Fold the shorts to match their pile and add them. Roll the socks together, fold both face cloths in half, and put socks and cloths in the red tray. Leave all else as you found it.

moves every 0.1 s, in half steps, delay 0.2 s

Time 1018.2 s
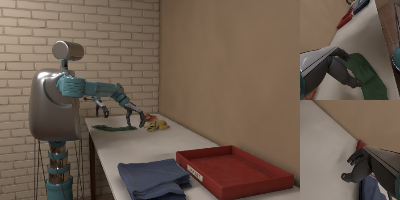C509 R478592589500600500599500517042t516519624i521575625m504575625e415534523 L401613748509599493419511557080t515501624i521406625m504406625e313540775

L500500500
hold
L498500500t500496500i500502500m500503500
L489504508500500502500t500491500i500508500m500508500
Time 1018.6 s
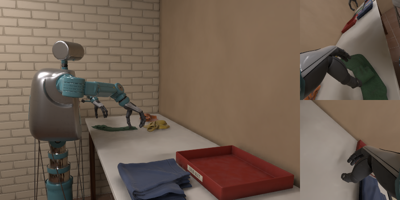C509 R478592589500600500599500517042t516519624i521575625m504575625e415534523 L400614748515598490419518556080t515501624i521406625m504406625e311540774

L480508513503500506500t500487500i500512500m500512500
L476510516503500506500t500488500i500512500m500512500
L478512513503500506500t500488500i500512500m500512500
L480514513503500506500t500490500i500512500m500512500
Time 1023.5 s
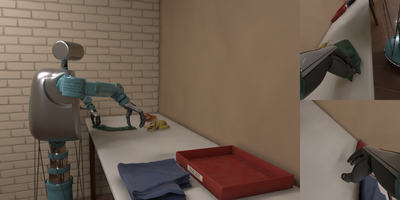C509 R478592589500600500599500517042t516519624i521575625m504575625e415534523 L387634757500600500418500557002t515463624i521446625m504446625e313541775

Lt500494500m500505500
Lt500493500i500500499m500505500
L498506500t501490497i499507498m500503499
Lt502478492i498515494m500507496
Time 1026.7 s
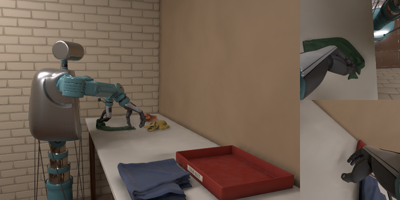C509 R478592589500600500599500517042t516519624i521575625m504575625e415534523 L404620746434560545451420534000t516462626i522449626m505452625e372546773

L524520484510500513500
L522526485510500513500
L520530485508502513500
L518530485508502511500
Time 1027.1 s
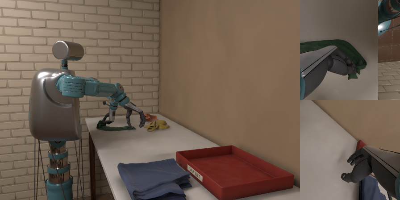C509 R478592589500600500599500517042t516519624i521575625m504575625e415534523 L409624742428548549460412527000t516461626i522449626m505452625e384550766

L511520492505500507500
hold
hold
hold
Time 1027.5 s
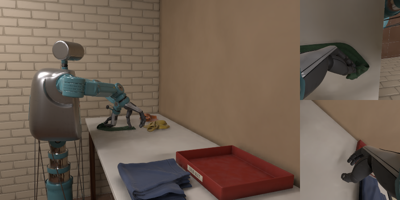C509 R478592589500600500599500517042t516519624i521575625m504575625e415534523 L412628740425542551465409524000t516461626i522449626m505452625e389553761

L502498500497500494500t503466484
L504496497495502491500t502476489i498514494m499503497
L504496497495502491500t500494496i499497499m499492499
L502496500495500491500t499508499i499493499m499488500
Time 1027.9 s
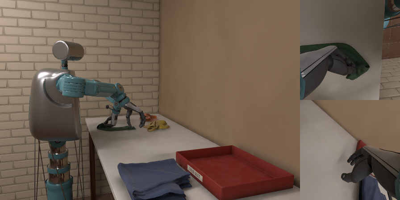C509 R478592589500600500599500517042t516519624i521575625m504575625e415534523 L412627740427546551462411526000t516461625i523449626m505452625e388553762

L502496500495500491500t499511500i498486500m500486501
L502496500495500493500t500513500i498486499m500488501
L502496498495500495500t500506500i499492500m500494501
Lt500501500i500499500
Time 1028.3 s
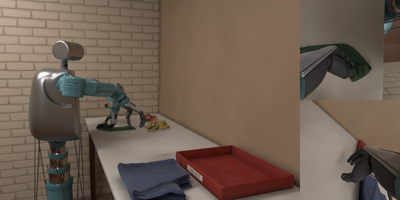C509 R478592589500600500599500517042t516519624i521575625m504575625e415534523 L412627740430552549457415529018t515470624i521437625m504437625e385552765

L500500500
Lm500501500
hold
hold
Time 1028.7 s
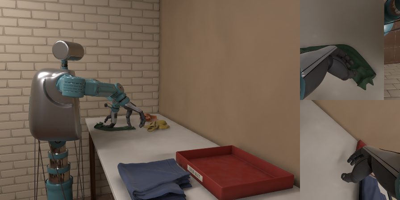C509 R478592589500600500599500517042t516519624i521575625m504575625e415534523 L413627740431554548456416530021t515471624i521436625m504435625e385552765

hold
L498502502
hold
hold
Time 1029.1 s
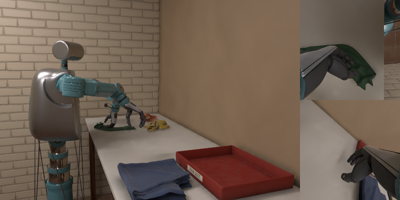C509 R478592589500600500599500517042t516519624i521575625m504575625e415534523 L413627740431554548456416530020t515471624i521436625m504436625e384552765

hold
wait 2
L504500497492500489500
L505500495485500478500
L505500495480500473500
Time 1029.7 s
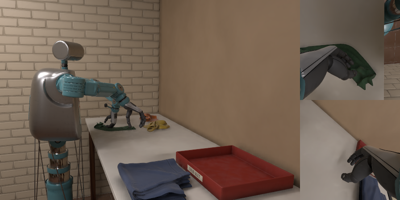C509 R478592589500600500599500517042t516519624i521575625m504575625e415534523 L413627740432556547453417532020t515471624i521436625m504436625e383552766

L507500495480500473500
L509500493482500472500
L511500492482500472500
L511502492480498473500
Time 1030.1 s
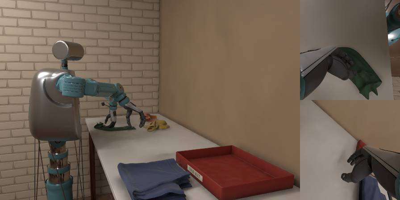C509 R478592589500600500599500517042t516519624i521575625m504575625e415534523 L415628738448577537437436544020t515471624i521436625m504436625e373551772

L513502492480500473500
L515502490482500472500e462498514
L517502489482500472500
L513502492480500473500
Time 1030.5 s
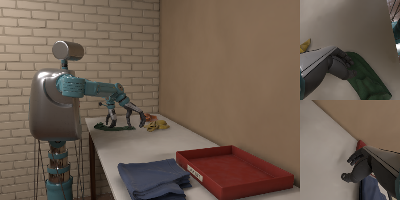C509 R478592589500600500599500517042t516519624i521575625m504575625e415534523 L418629736462589526427454550020t515471624i521436625m504436625e364551775

L507502495480500475500
L502494500485500478500
L498488500489500483500
L498480502492500487500
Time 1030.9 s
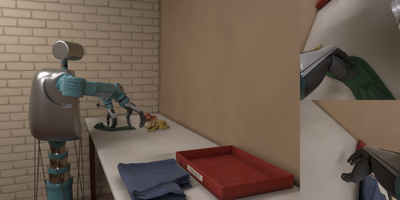C509 R478592589500600500599500517042t516519624i521575625m504575625e415534523 L421628734481597513420477555020t515471624i521436625m504436625e355552778

L496472503492500487500
L493464505490500487500
L491462505490500489500
L494476503495500493500
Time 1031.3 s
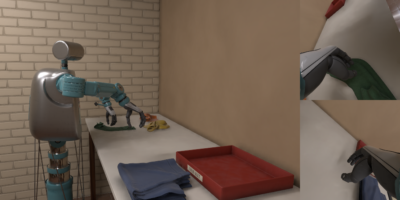C509 R478592589500600500599500517042t516519624i521575625m504575625e415534523 L420622735490599507418488557020t515471624i521436625m504436625e347549779

hold
hold
L480492513495500495500t500503500i500497500m500497500
L460484528490500487500t500508500i500491500m500491500
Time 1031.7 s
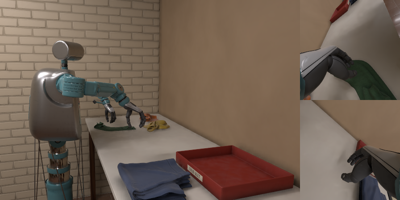C509 R478592589500600500599500517042t516519624i521575625m504575625e415534523 L420620735493600505418491557020t515471624i521436625m504436625e344548780

L450482534487500484500t500514500i500486500m500486500
L452482531487500484500t500517500i500484500m500484500
L454482533487500484500t500518500i500483500m500483500
L456482531490500485500t500517500i500483500m500483500
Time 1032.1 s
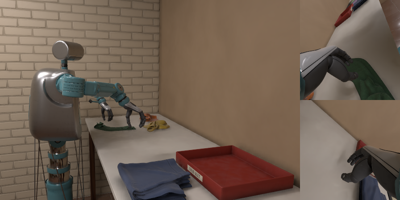C509 R478592589500600500599500517042t516519624i521575625m504575625e415534523 L411616741504600497418505557046t515483625i521422625m504422625e328544779

L473488520493500491500
L491496507497500496500
Li500499500
hold
